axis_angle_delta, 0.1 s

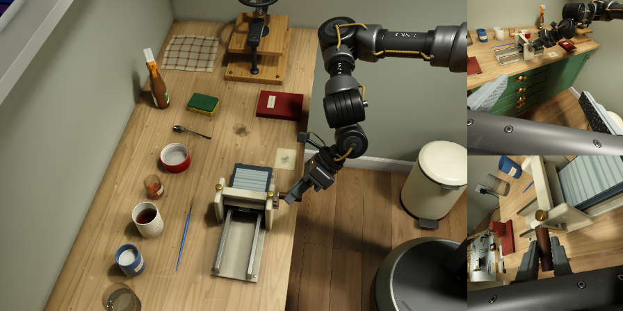R 553 -382 140, 75 -10 -66, -58 -58 -57, 19. L 445 73 331, 8 -92 -39, -100 -7 -4, 110. Camera 924 24 1068, -28 -52 -81, -83 55 -7

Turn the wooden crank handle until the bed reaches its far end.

right position: 0.0 -0.1 0.0; rotation: -0.65 0.75 -0.11 0.1; gripper: 5.5
left position: 0.0 0.0 0.0
